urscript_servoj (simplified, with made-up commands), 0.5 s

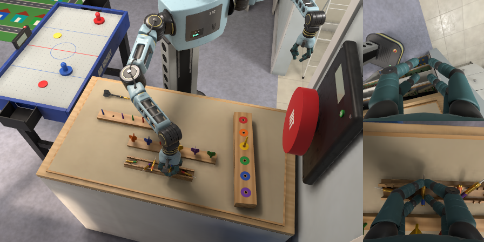R joints 71 51 -71 58 -109 83 -42, 587 -446 42, 10 -10 -99, -65 -76 1, 0, tips 19 -4 131, 19 7 131, -19 9 131, -19 -10 131. L joints 85 91 -83 113 91 -91 -130, 392 420 122, 1 0 -100, 89 45 1, 16, tips 19 16 131, 19 -16 131, -19 -16 131, -19 16 131. Torso joints 644. Base. Camera 1082 -673 1142, -51 29 -81, 50 87 0
right: servoj([1.2431, 0.8815, -1.2309, 1.0202, -1.8966, 1.4412, -0.7405])
right: rq_move(255)
right: set_thumb([0.019, -0.004, 0.131])
right: set_index([0.019, 0.007, 0.131])
right: set_middle([-0.019, 0.009, 0.131])
right: set_ring([-0.019, -0.010, 0.131])
left: servoj([1.4857, 1.5852, -1.4537, 1.9781, 1.5810, -1.5837, -2.2762])
left: rq_move(218)
left: set_thumb([0.019, 0.016, 0.131])
left: set_index([0.019, -0.016, 0.131])
left: set_middle([-0.019, -0.016, 0.131])
left: set_ring([-0.019, 0.016, 0.131])
set_torso([0.644])
set_base([0.000, 0.000, 0.0000])

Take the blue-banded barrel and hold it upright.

right: rq_move(216)
right: set_thumb([0.019, -0.017, 0.131])
right: set_index([0.019, 0.016, 0.131])
right: set_middle([-0.019, 0.018, 0.131])
right: set_ring([-0.019, -0.017, 0.131])
left: rq_move(217)
left: set_thumb([0.019, 0.017, 0.131])
left: set_middle([-0.019, -0.015, 0.131])
set_base([0.000, 0.000, 0.0005])
